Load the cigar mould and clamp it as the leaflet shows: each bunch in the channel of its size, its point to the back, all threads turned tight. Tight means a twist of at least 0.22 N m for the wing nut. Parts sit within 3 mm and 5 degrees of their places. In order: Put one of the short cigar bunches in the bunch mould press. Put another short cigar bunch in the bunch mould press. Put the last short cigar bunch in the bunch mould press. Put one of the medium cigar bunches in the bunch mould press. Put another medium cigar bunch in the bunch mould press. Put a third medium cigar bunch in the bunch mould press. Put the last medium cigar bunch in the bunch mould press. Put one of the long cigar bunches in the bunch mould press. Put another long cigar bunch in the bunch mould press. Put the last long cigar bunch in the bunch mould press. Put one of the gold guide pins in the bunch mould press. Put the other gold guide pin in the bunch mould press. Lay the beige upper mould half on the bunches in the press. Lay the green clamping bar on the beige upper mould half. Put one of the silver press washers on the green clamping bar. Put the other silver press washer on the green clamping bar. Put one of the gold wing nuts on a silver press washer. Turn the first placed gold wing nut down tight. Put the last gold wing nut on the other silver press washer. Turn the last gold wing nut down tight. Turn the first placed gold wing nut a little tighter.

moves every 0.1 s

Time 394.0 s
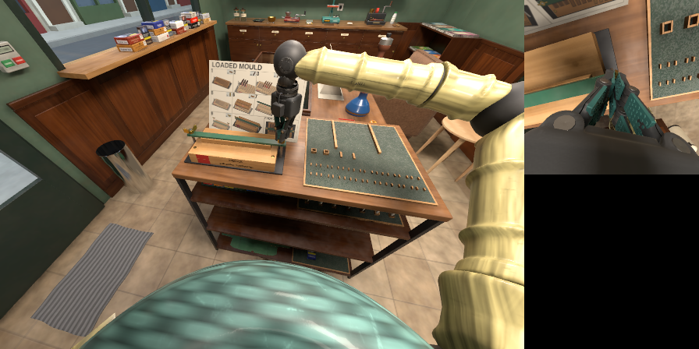C548 R513593384500600499576499434004e622545335

R500499499500529500500
R500499499500515500500
hold
hold
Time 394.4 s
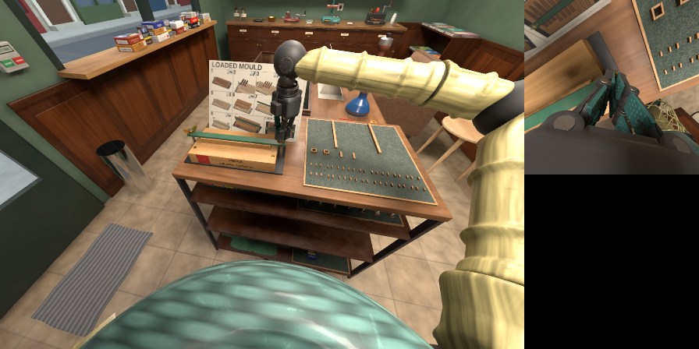C548 R513593384500600499557499418004e622544335

R500499499500518500500
R500499499500532500500
R500499499500524500500
hold
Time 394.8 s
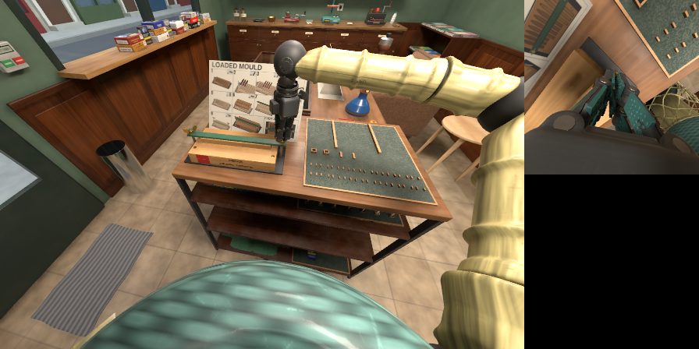C548 R513593384500600500532500405004e622541334

hold
hold
R500499499500502500524
R500499499500501499500
hold
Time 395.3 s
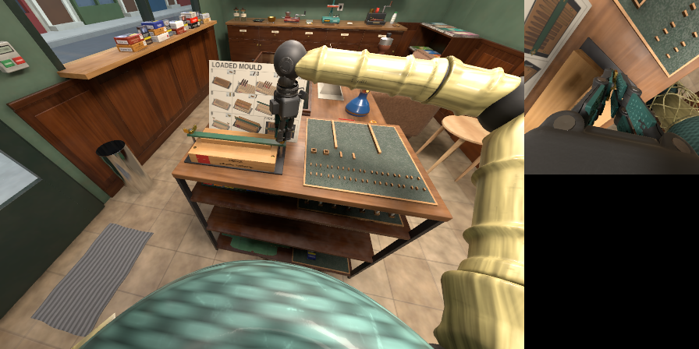C548 R513593384501600500531500405019e622541334

hold
R500500500500500500500
R500500500
hold
hold
